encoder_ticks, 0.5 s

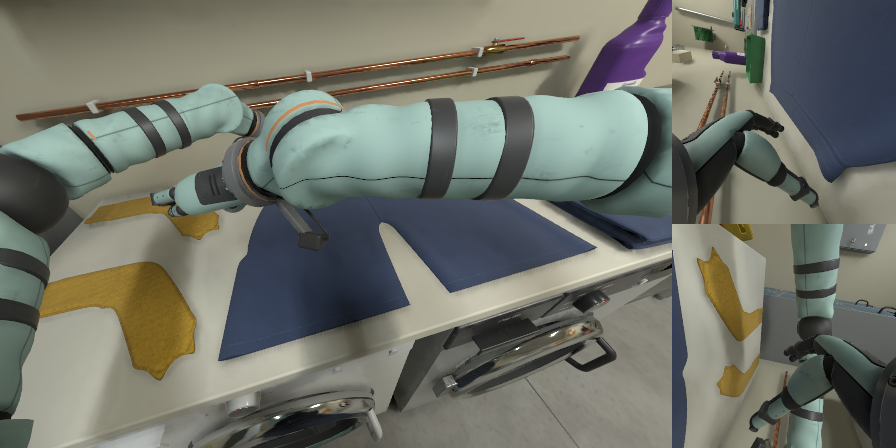R joints 127 27 -75 95 88 -26 -20, 449 264 160, 56 58 -58, -60 78 20, 81, tips 13 -10 103, 18 89 104, 3 90 105. L joints 115 71 -92 69 123 -47 -41, 754 305 80, 50 28 -82, -49 87 0, 81, tips 13 10 103, 18 -89 104, 3 -90 105. Torso joints 107. Base. Head 15 24. Camera 252 25 333, 70 23 -67, 24 -97 -8
3491,2356,1198,3126,3047,1749,1817,81,13,-10,103,18,89,104,3,90,105,3361,2861,1003,2837,3446,1515,1584,81,13,10,103,18,-89,104,3,-90,105,107,0,0,2048,2218,2321

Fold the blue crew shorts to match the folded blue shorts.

3489,2294,1217,3075,3443,1426,1964,81,13,-10,103,18,89,104,3,90,105,3363,2862,1002,2839,3445,1514,1586,81,13,10,103,18,-89,104,3,-90,105,106,0,0,2048,2218,2322
